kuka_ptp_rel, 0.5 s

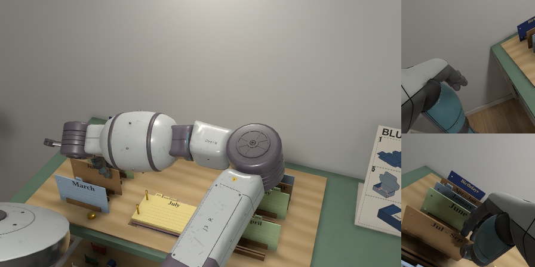R joints 149 25 -101 117 67 -88 101, 698 56 117, 8 -2 -100, 99 -15 9, 14, tips 21 41 153, 34 75 155, 9 75 154. L joints 87 73 -9 113 76 -101 25, 632 493 243, 0 0 -100, -100 0 0, 119, tips 21 13 152, 30 -130 154, 6 -130 154. Torso joints 278. Base. Camera -190 -407 985, 78 16 -61, 21 -98 1

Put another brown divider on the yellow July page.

R: PTP_REL {A1 -0.04, A2 -0.02, A3 -0.02, A4 0.01, A5 -0.05, A6 0.00, A7 0.04}
R: GRIP(0.0)
R: SET_thumb({thumb_x 0.1, thumb_y 8.0, thumb_z 0.0})
R: SET_index({index_x 0.1, index_y -8.2, index_z 0.1})
R: SET_middle({middle_x 0.0, middle_y -9.1, middle_z 0.1})
